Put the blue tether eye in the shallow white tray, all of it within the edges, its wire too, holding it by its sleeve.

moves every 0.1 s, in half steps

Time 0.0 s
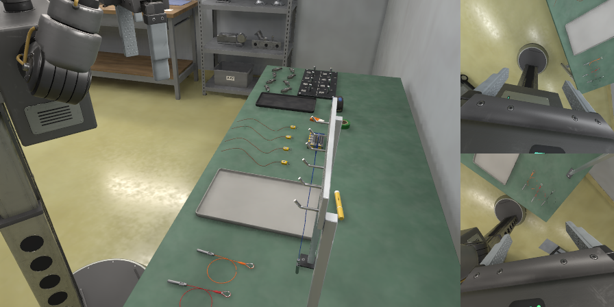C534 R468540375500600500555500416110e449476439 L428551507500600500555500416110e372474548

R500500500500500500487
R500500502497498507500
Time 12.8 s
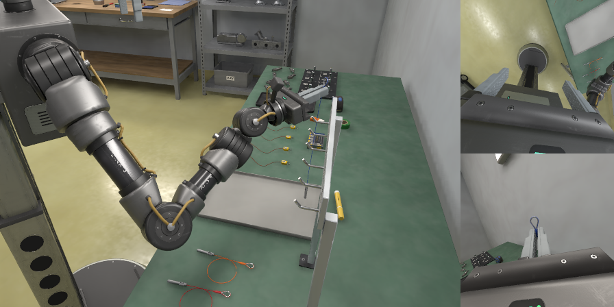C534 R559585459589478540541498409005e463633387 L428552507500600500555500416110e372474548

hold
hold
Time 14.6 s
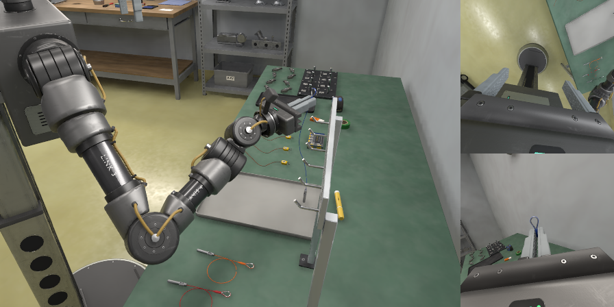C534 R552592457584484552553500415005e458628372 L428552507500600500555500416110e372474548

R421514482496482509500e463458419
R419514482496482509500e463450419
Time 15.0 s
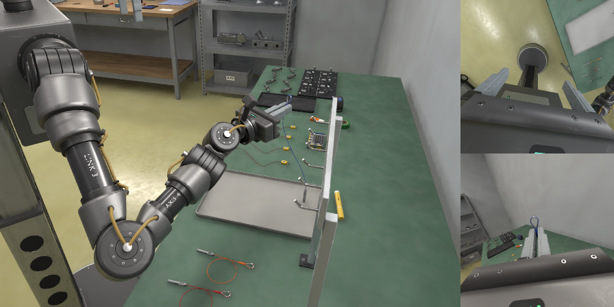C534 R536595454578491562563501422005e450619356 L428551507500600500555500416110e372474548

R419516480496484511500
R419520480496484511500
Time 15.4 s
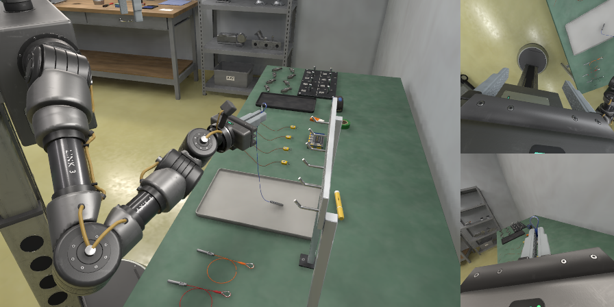C534 R517599449569499572572505431005e440609344 L428552507500600500555500416110e372474548

R429542501493488516500
R443552511493490516500
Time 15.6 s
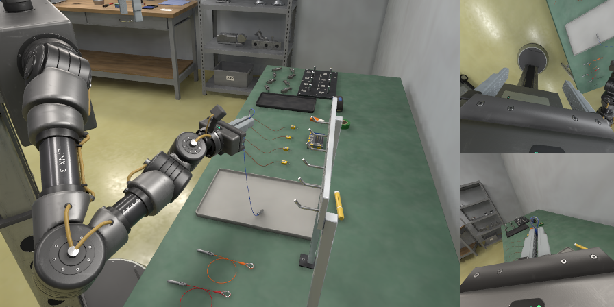C534 R510603449566505575575507434005e435606341 L428551507500600500555500416110e372474548

R455560521491490518500
R465568529490492520500
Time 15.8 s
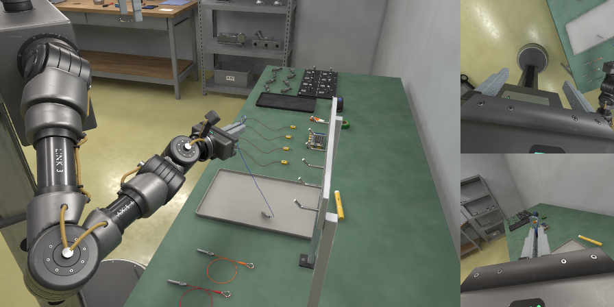C534 R506608450564509576576509436005e434606340 L428551507500600500555500416110e372474548

R470576534488494523500
R477578539486498523500
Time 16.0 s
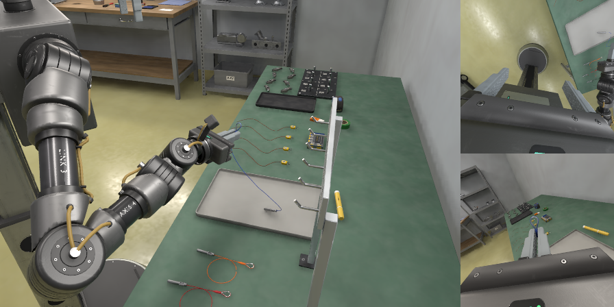C534 R502617455560518578577513437005e435608342 L428551507500600500555500416110e372474548

R481578542484500523500
R490578545482502526500
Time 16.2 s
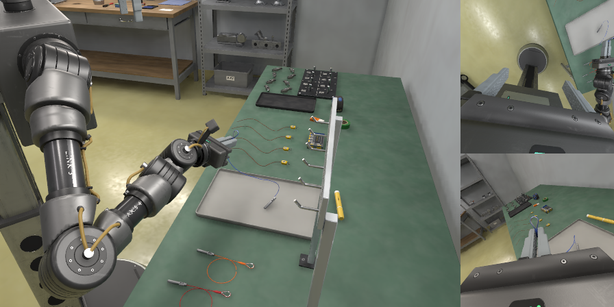C534 R500625459559527576576516436005e438612345 L428551507500600500555500416110e372474548

R498580545483504528500
R510580543481506528500
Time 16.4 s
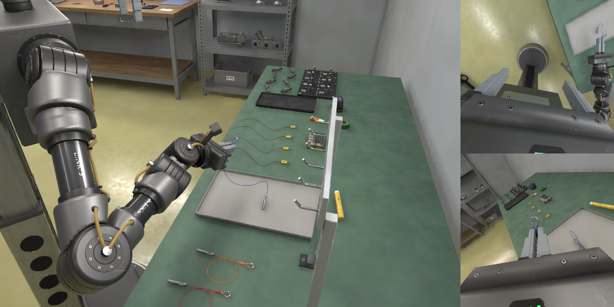C534 R499631462557535575574518435005e443616350 L428551507500600500555500416110e372474548

R516578540480506526500
R523578536478508526500
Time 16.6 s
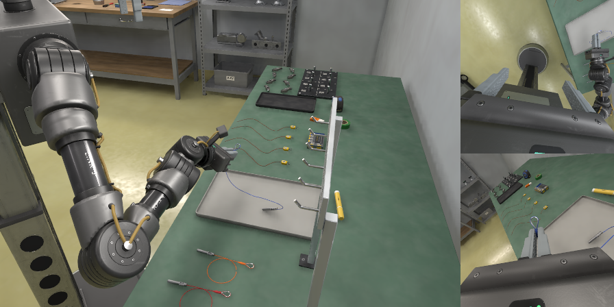C534 R501641468555547570569521431005e450618355 L428551507500600500555500416110e372474548

R528580531479510528500
R537578524476510527500
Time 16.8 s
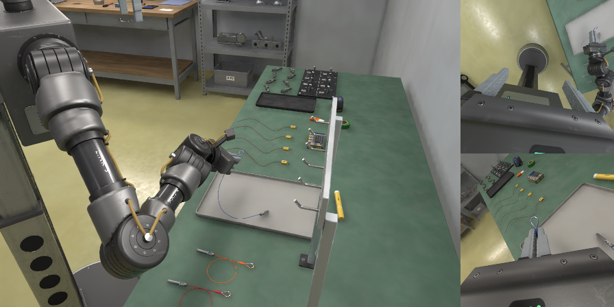C534 R504649471552557564565523427005e457620362 L428551507500600500555500416110e372474548

R540578519476512525500
R541576513476512523500
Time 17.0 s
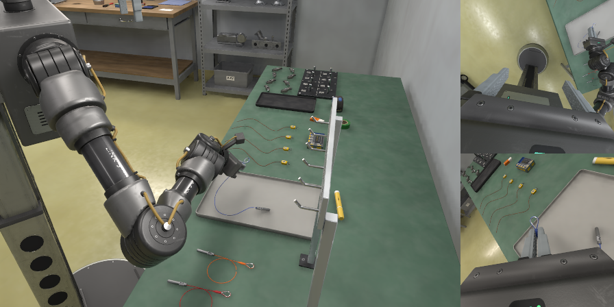C534 R508657473549566557560522423005e464621368 L428552507500600500555500416110e372474548

R541576511474514523500
R540568509473516519500
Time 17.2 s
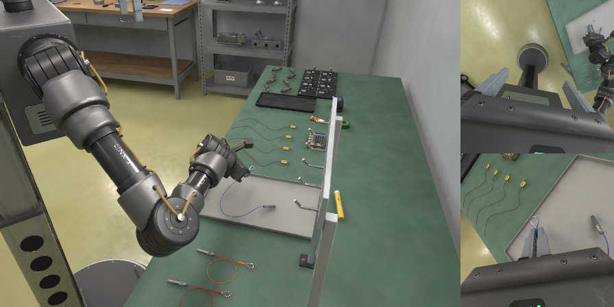C534 R513665474546574549555520419005e469622376 L428552507500600500555500416110e372474548

R536560508472516515500
R528550507474516513500
